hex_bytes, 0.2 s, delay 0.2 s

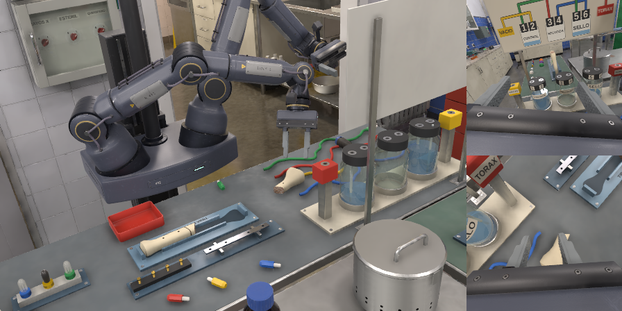R 119 618 1145, -13 85 -51, -97 -1 24, 46. L 315 443 1375, 48 8 -88, -86 27 -44, 110. Base. Camera 741, -4 47 88, 100 9 0

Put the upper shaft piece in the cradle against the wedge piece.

7736CD7AB9968605AE95C800800800800800800000800800800
